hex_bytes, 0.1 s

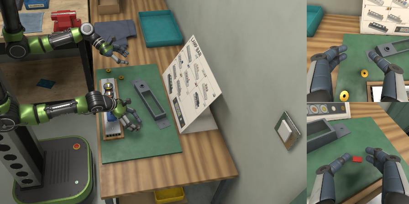R -48 1012 768, 74 61 -29, -18 -24 -96, 36, tips 0 -27 146, 12 26 147, -12 26 146. L -126 926 1146, 81 57 10, 12 0 -99, 51, tips 0 35 145, 12 -33 146, -12 -34 147. Base. Camera 1058, 2 74 67, 100 -3 0

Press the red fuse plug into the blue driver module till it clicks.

7F07FC80E800800800B55800800800800800800800800800800800800800800800971800800800800800800800800800800800800
